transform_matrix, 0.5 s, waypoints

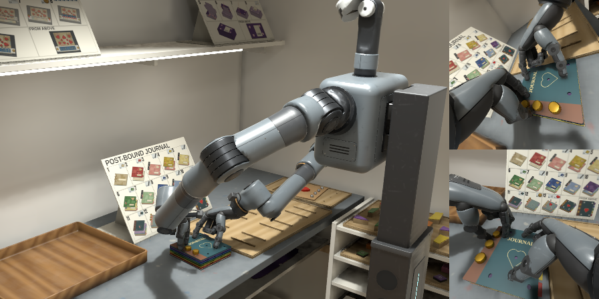R 448 182 46, 8 52 -85, 97 -23 -4, 55, tips 19 -2 123, 28 94 125, 6 44 74, -13 41 65. L 488 257 51, 2 -6 -100, -49 87 -7, 24, tips 16 -25 124, 25 -64 127, 6 -65 125, -13 -40 66. Base. Camera -517 1480 806, 55 -79 -27, -82 -58 3
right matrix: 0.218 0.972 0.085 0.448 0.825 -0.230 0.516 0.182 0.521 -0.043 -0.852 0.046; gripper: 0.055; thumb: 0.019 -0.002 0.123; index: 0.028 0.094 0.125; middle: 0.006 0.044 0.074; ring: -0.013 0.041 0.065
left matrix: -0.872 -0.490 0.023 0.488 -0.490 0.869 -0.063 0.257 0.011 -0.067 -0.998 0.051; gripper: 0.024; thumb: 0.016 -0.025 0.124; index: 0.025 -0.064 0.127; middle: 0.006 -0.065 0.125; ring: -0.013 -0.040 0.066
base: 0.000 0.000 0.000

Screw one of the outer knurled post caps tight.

right matrix: 0.224 0.971 0.085 0.450 0.831 -0.236 0.504 0.181 0.509 -0.042 -0.860 0.038; gripper: 0.052; thumb: 0.016 -0.001 0.124; index: 0.027 0.093 0.125; ring: -0.013 0.041 0.066
left matrix: -0.889 -0.458 0.014 0.487 -0.458 0.888 -0.040 0.263 0.006 -0.042 -0.999 0.041; gripper: 0.000; thumb: 0.021 -0.063 0.107; index: 0.023 -0.036 0.115; middle: 0.006 -0.046 0.116; ring: -0.013 -0.040 0.061
